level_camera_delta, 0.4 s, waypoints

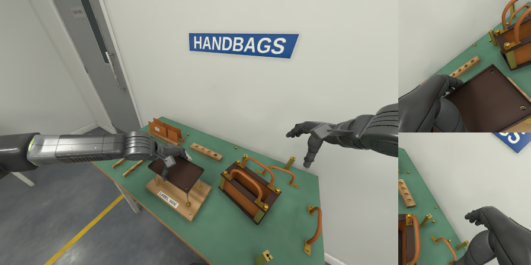R 324 306 314, 1 98 17, 4 -17 98, 96, tips 15 -12 123, 21 106 124, 4 106 125, -13 107 122, -28 104 102. L -96 450 350, 4 100 -1, -54 1 -84, 96, tips 15 20 119, 21 -109 123, 4 -108 124, -12 -107 121, -28 -101 104. Base. Camera 1410, 0 61 79, 100 0 0

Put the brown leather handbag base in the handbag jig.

R500500500 L500508499500500500500t497489502i500512504m500505501r500507502l500499500
